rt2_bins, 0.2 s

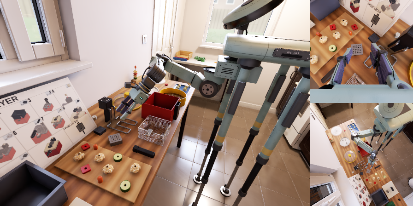R 590 407 148, 47 42 -77, 67 -74 1, 50. Base. Camera 248 925 546, 29 -83 -48, -93 -37 7

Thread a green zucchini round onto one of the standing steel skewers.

0 103 160 114 127 130 140 149 128 128 128
